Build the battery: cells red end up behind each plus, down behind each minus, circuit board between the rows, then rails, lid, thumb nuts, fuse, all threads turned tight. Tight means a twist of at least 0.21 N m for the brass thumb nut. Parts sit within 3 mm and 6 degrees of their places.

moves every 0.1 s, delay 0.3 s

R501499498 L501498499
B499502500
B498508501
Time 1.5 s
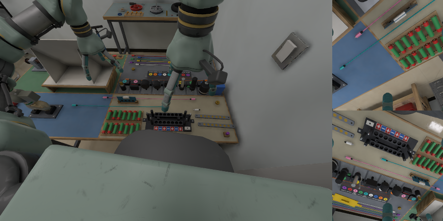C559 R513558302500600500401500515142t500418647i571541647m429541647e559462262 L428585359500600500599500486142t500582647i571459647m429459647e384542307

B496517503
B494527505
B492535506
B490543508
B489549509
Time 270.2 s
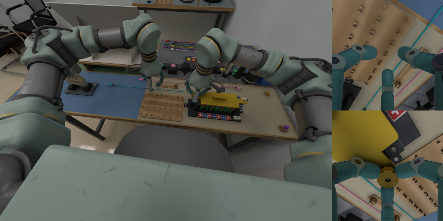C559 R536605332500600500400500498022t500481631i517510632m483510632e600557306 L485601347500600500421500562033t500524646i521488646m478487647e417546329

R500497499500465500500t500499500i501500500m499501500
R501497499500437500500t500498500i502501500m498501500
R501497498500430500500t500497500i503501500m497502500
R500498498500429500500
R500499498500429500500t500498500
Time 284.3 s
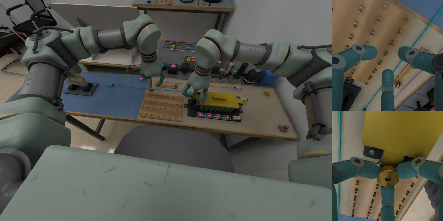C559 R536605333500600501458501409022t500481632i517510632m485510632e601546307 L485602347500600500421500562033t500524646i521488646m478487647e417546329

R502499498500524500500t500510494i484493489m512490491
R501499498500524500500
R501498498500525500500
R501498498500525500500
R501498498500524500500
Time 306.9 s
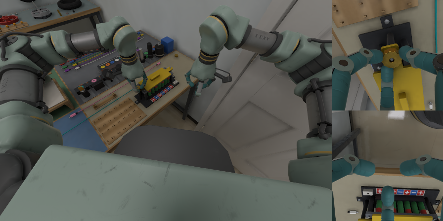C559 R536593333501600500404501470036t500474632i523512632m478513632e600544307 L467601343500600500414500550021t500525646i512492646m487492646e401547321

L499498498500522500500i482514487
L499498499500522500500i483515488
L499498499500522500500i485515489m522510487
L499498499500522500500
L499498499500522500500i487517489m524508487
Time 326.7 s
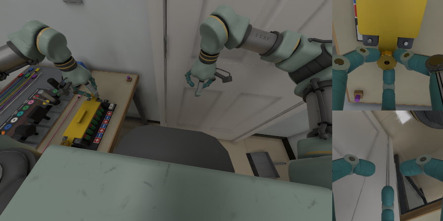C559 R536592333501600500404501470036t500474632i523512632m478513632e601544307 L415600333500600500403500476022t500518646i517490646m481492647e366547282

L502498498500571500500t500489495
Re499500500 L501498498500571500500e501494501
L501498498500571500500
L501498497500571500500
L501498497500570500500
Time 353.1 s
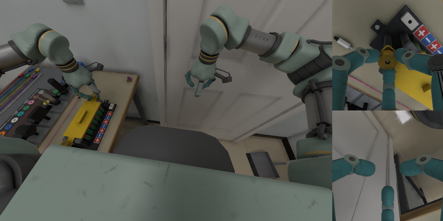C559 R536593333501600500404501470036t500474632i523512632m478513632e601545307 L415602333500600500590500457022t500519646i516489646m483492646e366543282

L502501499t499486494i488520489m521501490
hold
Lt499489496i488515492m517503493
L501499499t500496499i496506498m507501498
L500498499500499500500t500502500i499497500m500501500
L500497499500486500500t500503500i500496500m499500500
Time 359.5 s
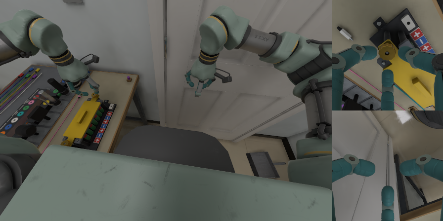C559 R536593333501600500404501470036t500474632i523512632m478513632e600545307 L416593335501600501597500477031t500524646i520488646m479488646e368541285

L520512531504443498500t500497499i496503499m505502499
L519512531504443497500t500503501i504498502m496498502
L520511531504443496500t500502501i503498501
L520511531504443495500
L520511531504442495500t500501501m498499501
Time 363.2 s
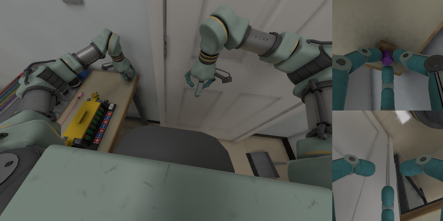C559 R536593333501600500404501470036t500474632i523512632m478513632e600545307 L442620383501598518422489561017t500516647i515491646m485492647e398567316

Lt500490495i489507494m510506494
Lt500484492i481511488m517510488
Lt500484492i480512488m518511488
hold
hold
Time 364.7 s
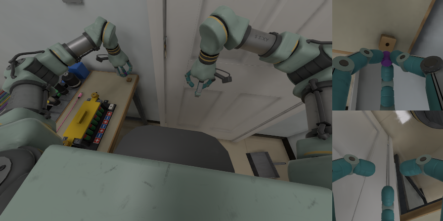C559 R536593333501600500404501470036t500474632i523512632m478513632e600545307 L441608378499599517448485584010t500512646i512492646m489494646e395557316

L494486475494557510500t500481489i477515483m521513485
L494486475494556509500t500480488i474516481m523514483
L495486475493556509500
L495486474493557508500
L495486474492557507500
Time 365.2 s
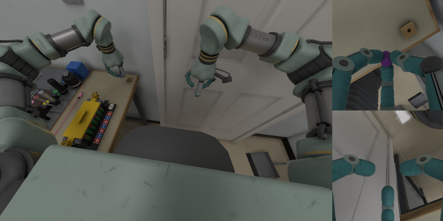C559 R536593333501600500404501470036t500474632i523512632m478513632e600545307 L438602367495599511535491593009t500512646i512492646m490494646e389547312

L494485474492557506500
L494486475492557506500
L495486475492557505500
L495488475491557505500
L495489475490557504500
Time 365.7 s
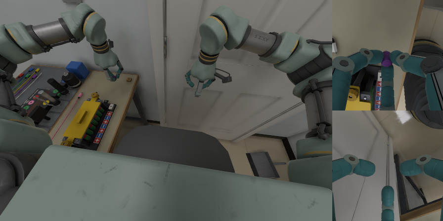C559 R536593333501600500404501470036t500474632i523512632m478513632e600545307 L435596356491599506595507530009t500512646i512492646m489494645e385538308

L495491475490557504500
L494493475489556503500
L494494474489556502500
L494495474488557502500
L495496475488557501500
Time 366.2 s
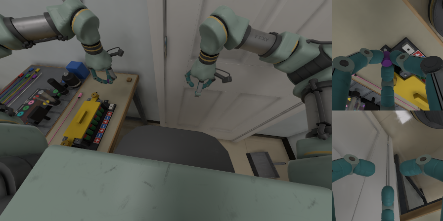C559 R536593333501600500404501470036t500474632i523512632m478513632e600545307 L432592344488599501581511443009t500512646i512492646m489494645e382531303

L495498475488556500500
L495502477489551500500
L496507480490545500500
L498516485492533500500
L499525490495520499500
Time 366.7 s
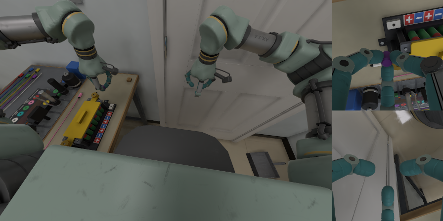C559 R536593333501600500404501470036t500474632i523512632m478513632e600545307 L429591334485599496514498401009t500512646i512492646m489494645e380527300

L500533495497509500500t501482490i478515484m520512486
L500536498499503500500t501486493i482513488m516510490
L501533499
L501527499
L501516499
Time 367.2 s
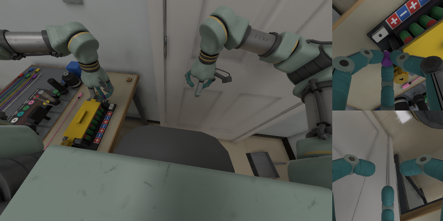C559 R536593333501600500404501470036t500474632i523512632m478513632e600545307 L428603329482598492474488404010t500512646i512492646m489494646e379532300

L500508499
hold
hold
hold
L501500499
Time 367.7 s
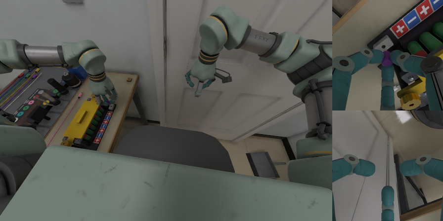C559 R536593333501600500404501470036t500474632i523512632m478513632e600545307 L428612329483598493475488404010t500512646i512493646m489494646e379536301

L501503499
L501505499
L501505499
hold
L501501500
L501501500
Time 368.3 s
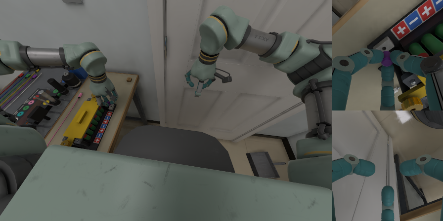C559 R536593333501600500404501470036t500474632i523512632m478513632e600545307 L428613329483598493475488404010t500512646i512493646m489494646e379536301

L500502499
hold
L501500498
L502500498
hold
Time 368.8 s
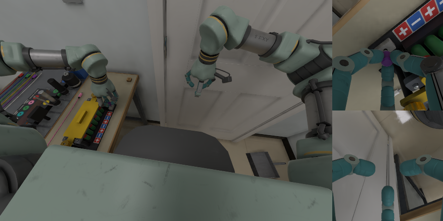C559 R536593333501600500404501470036t500474632i523512632m478513632e600545307 L428615330483598493475488404010t500512646i512493646m489494646e379537301

L502500499
L501500500
L500500500
L500500499
L500501498t501485492
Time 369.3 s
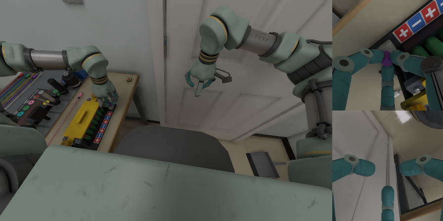C559 R536593333501600500404501470036t500474632i523512632m478513632e600545307 L428615329483598493475488404010t500512646i512493646m489494646e379537302

L500502498
L500502498t501484491i481513486m517510489
Lt501482489i478515484m519512487
Lt501480488i476516482m522513485
Lt501479488i475517481m523514484
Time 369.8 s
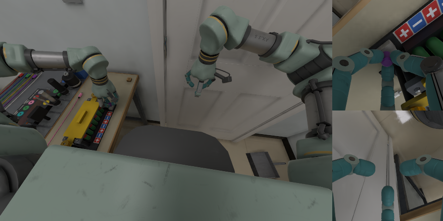C559 R536593333501600500404501470036t500474632i523512632m478513632e600545307 L428616330483598493475488404010t500512646i512493646m489494646e379538302

Lt501479488
Lt501480488
hold
L500501498
L500503498
L500505498
L499507498
L499508498
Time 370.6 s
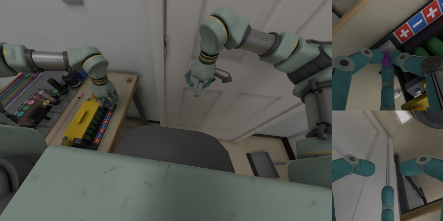C559 R536593333501600500404501470036t500474632i523512632m478513632e600545307 L428616330483598493475489404009t500512646i512493646m489494645e379538302

L499510498
L499511498500500500500
L499511498i475515483m524513483
hold
hold
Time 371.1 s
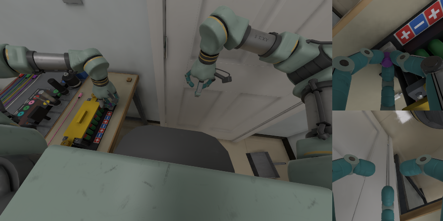C559 R536593333501600501404501470036t500474632i523512632m478513632e600545308 L428618330483598493475489404009t500512646i512493645m489495645e379539302

L499512498
L499514498
hold
L498515498
hold
hold
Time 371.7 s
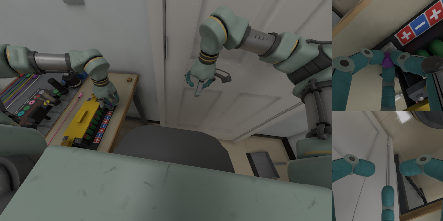C559 R536593333501600501404501470036t500474632i523512632m478513632e600545308 L428618330483598494475489404009t500513646i511493645m489495644e379539303

hold
L498516497
L498518497
L498519497
L498519497
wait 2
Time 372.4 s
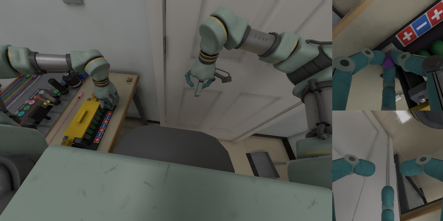C559 R536593334500600501404501470036t500474632i523512632m478513632e600545308 L428619331483598494475490404009t500514646i510494644m489496643e379540304

L497518497
Lt500477488i478512486
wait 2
L497519497
L497521497
L497522497
L497522497
L497522497
hold
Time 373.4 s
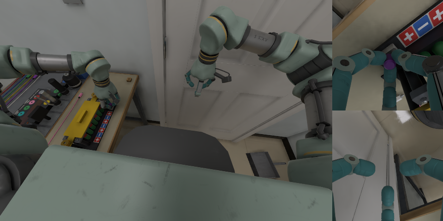C559 R536593334500600501404501470036t500474632i523512632m478513632e599545308 L428619331482598494475489404009t500515647i509495643m488498643e379540304

hold
L497519497t500469480i470517476m534515475
L498515497t500466477i468519472m536516471
L499511498t500466476i467519471m537517470
L500506498
L500502499
L501500499
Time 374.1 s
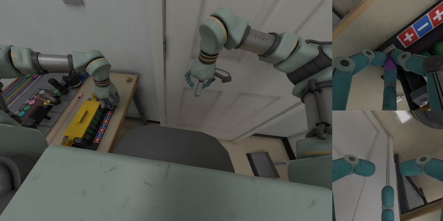C559 R536593334500600500404501470036t500474632i523512632m478513632e600545308 L428619331482598493475489404008t500514646i509495642m488498643e379540304

L501499499
Lt500473483i474515479m530513478
Lt500490495i490506494m511505494
Lt500501500i501500500m500500499
Lt500502500i501499500m499499500
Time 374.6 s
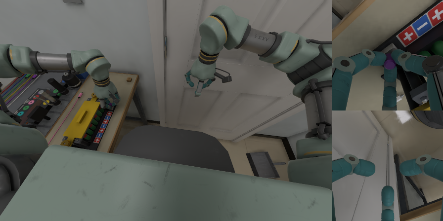C559 R536593333501600500404501470036t500474632i523512632m478513632e600545307 L429619330483598493475488404009t500514646i509495643m488498644e380539303

Lt500503500i502499500m498499500
Li502499500m499499500
Li502499500
hold
Li499500500m500499500
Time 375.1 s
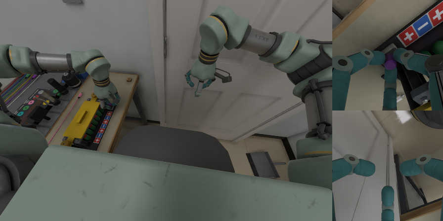C559 R536593333501600500404501470036t500474632i523512632m478513632e600545307 L429619330483598493475489404015t500518647i511493643m485496644e380539303

L500497498i499500500
L499495498
L498494497
L498494497m501501500
L498495497
L499496498i499501499
hold
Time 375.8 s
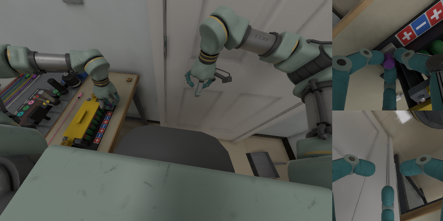C559 R536593333501600500404501470036t500474632i523512632m478513632e600545307 L428618329483598493475489404017t500519647i512492644m484495644e379539302

Li498502499
Lt500495499i505499502m501496502
Lt500494500i505498503m502496503
Lm502497502
Lt500501500m504501501
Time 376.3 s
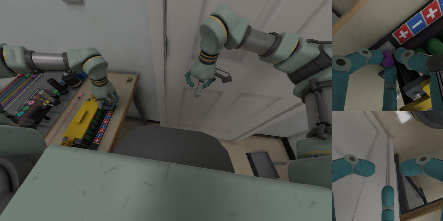C559 R536593333501600500404501470036t500474632i523512632m478513632e600545307 L428617329483598493475489404017t500519647i513492644m485496644e379538301

Lt500501499m505503500
Lm505503500
Lt500493498i493504497m507504496
Lt500484493i482510490m517509488
Lt500482491i480512488m519511485
Lt500483491i481511488m520512485
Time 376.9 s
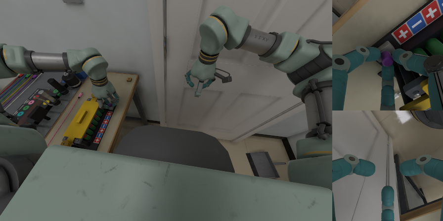C559 R536593333501600500404501470036t500474632i523512632m478513632e600545307 L428617329483598493475489404016t500516646i517490647m489494648e379538301

Lt500480489i478513485m523514482
Lt500477486i474516481m526516478
hold
Li475516481
Lm526516479
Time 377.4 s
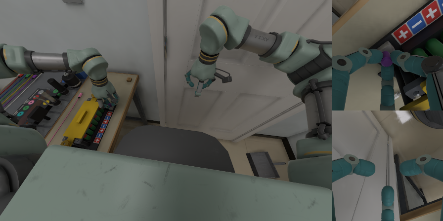C559 R536593333501600500404501470036t500474632i523512632m478513632e600545307 L428617329483598493475489404010t500512646i513492645m491494646e379538301

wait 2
L500500500
L500502500
L499504500
L499507499t500474483i472517477m528517475
L498509499t500472480i469519473m531519471
L498511499t500469477i466520469m534520467
L497513499t500469478m534519467
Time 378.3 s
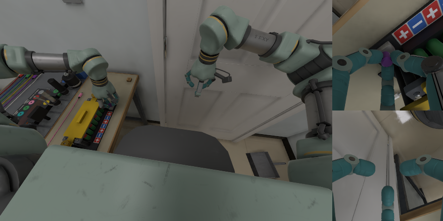C559 R536593333501600501404501470036t500474632i523512632m478513632e600545307 L427617329483598493475489404009t500512646i513492645m491495645e378539302

L497514499i466520470
hold
L497513498
hold
hold
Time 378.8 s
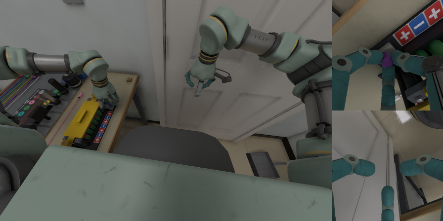C559 R536593334500600501404501470036t500474632i523512632m478513632e600545308 L427619330483598494474490404008t500512645i512493643m492497643e378540302

L497514497
L497516497
L496517497
L496518497
L496518497t500469478i467519473m533517470
L496518497
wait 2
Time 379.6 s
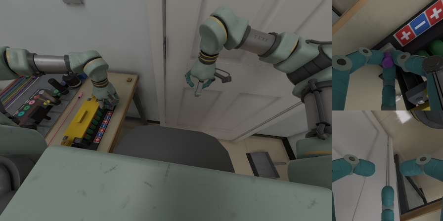C559 R536593334500600501404501470036t500474632i523512632m478513632e599545308 L427619331483598494474490404007t500513645i512493642m492498642e378540302

L497515496
L497512497
L498508497
L499503498
L500500498
L500497499
L501496499
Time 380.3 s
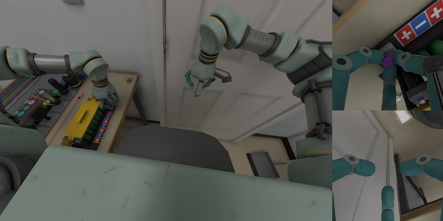C559 R536593333501600500404501470036t500474632i523512632m478513632e600545308 L427619330483598493474489404008t500514646i513494642m492499642e378540302

L501495499
Li466519471
Lt500470480i468518474m531516473
Lt500475485i473515481m526513480
Lt500477487i475514483m524512482
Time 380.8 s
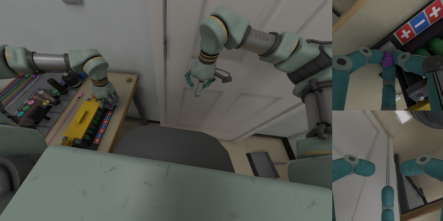C559 R536593333501600500404501470036t500474632i523512632m478513632e600545307 L428618330483598493474489404008t500513646i513493643m492498643e379539301

Lt500477486
Li474515482m525513481
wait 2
L501496499
L501493499
L501489499
L500486498t500474483i471517477m528515476
L500487498t500477486i474515481m525513480
L500490499
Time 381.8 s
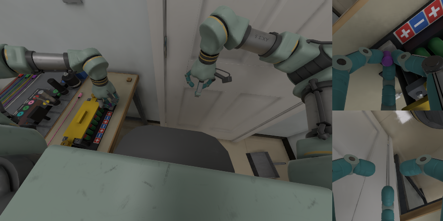C559 R536593333501600500404501470036t500474632i523512632m478513632e600545307 L428617330483598493475489404008t500514646i513493644m492498644e379538301

L501493499
hold
L501498499
hold
hold
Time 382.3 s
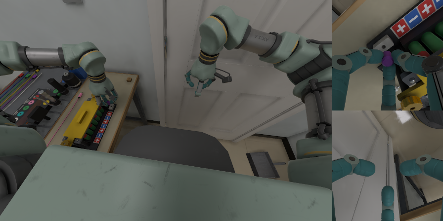C559 R536593333501600500404501470036t500474632i523512632m478513632e600545307 L428612330483598493475489404008t500514646i513493644m492498644e378536300

hold
hold
L501499499
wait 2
L501501499
L501504499
L501506499
L501505499
L501503499
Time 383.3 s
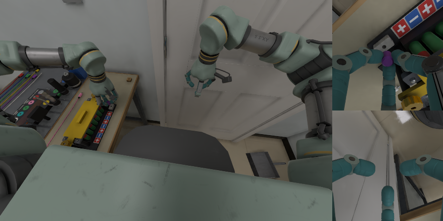C559 R536593333501600500404501470036t500474632i523512632m478513632e600545307 L428613330483598493475489404008t500514646i513493644m492498644e379537301

L501501499
L500501499
L500502499
hold
L501501498
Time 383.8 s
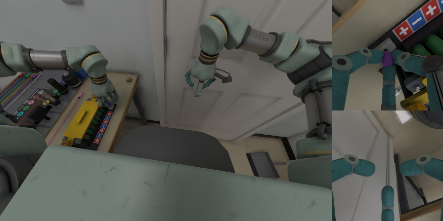C559 R536593333501600500404501470036t500474632i523512632m478513632e600545307 L428615330483598493475489404008t500514646i513493644m492498644e379538301

hold
L502500499t500478487i474516480m525513479
hold
L501500500
hold
